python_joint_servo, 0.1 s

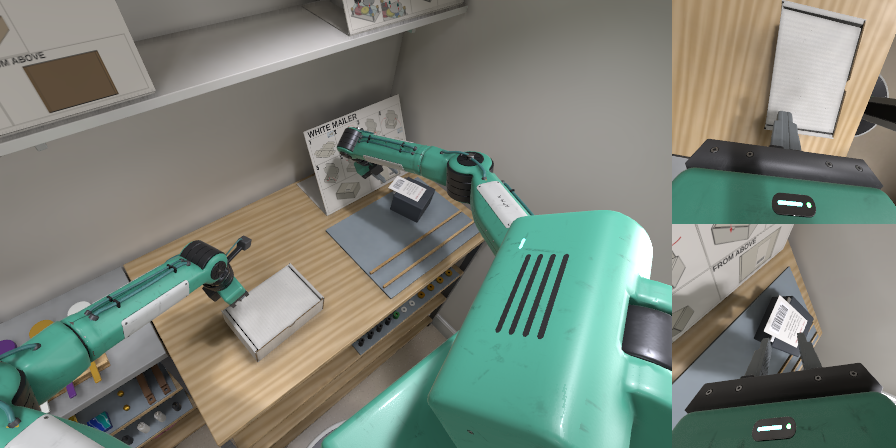R joints 78 33 -97 47 57 -100 39, 706 -518 970, -26 -65 -71, -26 -66 70, 39. L joints 88 34 -108 101 89 -57 -17, 575 93 963, 3 -25 -97, -99 -13 0, 0. Torso joints 748. Base. Camera 112 206 1799, 48 -42 -77, -58 -81 8
right.servo_j([1.356, 0.575, -1.700, 0.820, 0.992, -1.752, 0.673])
right.gripper.move(0.039)
left.servo_j([1.534, 0.600, -1.892, 1.755, 1.554, -0.993, -0.305])
left.gripper.move(0.000)
torso.move(0.748)
base.move(0.000, 0.000, 0.000)

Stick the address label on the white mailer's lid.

right.servo_j([1.334, 0.546, -1.698, 0.744, 0.983, -1.720, 0.656])
left.servo_j([1.535, 0.601, -1.892, 1.757, 1.553, -0.993, -0.304])
base.move(0.000, 0.000, 0.001)
